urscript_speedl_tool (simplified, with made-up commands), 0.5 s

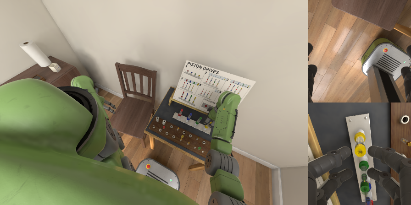R 374 714 318, 0 100 0, -57 0 -82, 23, tips 19 -19 146, 18 20 147, -18 19 146, -18 -19 146. L -339 650 365, 0 100 0, 100 0 4, 126, tips 18 74 147, 18 -74 147, -18 -74 147, -18 74 147. Base. Camera 835, 0 84 55, 100 0 0

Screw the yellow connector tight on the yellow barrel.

right: speedl(in_tool([0.018, 0.032, 0.000, 0.01, 0.00, -2.17]), a=5)
right: rq_move(209)
right: set_thumb([0.000, 0.000, 0.000])
right: set_index([0.000, 0.000, 0.000])
right: set_middle([0.000, 0.000, 0.000])
right: set_ring([0.000, 0.000, 0.000])
left: speedl(in_tool([0.000, 0.000, 0.000, 0.00, 0.00, 0.00]), a=5)
left: rq_move(0)
left: set_thumb([0.000, 0.000, 0.000])
left: set_index([0.000, 0.000, 0.000])
left: set_middle([0.000, 0.000, 0.000])
left: set_ring([0.000, 0.000, 0.000])
set_base([0.000, 0.000, 0.000])
